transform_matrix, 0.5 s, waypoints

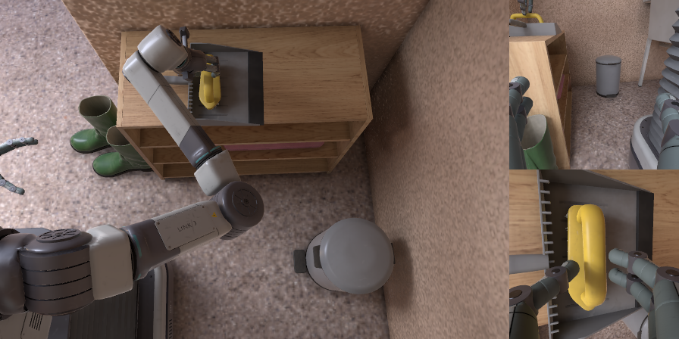R 641 -441 721, 28 -30 -91, -1 -95 31, 30, tips 0 -24 145, 12 23 147, -12 23 147. L 432 90 589, -15 -99 -7, -99 15 -8, 126, tips 0 75 145, 12 -74 147, -12 -74 147. Camera 88 -535 1676, 27 -3 -96, -4 -100 2
right matrix: 0.961 -0.009 0.276 0.641 0.077 -0.952 -0.297 -0.441 0.265 0.307 -0.914 0.721; gripper: 0.030; thumb: 0.000 -0.024 0.145; index: 0.012 0.023 0.147; middle: -0.012 0.023 0.147
left matrix: -0.085 -0.986 -0.146 0.432 -0.055 0.151 -0.987 0.090 0.995 -0.075 -0.067 0.589; gripper: 0.126; thumb: 0.000 0.075 0.145; index: 0.012 -0.074 0.147; middle: -0.012 -0.074 0.147

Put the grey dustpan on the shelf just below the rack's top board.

right matrix: 0.830 0.194 0.522 0.614 0.410 -0.847 -0.337 -0.419 0.377 0.494 -0.783 0.770; index: 0.012 0.023 0.146
left matrix: -0.085 -0.986 -0.146 0.432 -0.055 0.151 -0.987 0.090 0.995 -0.076 -0.067 0.589
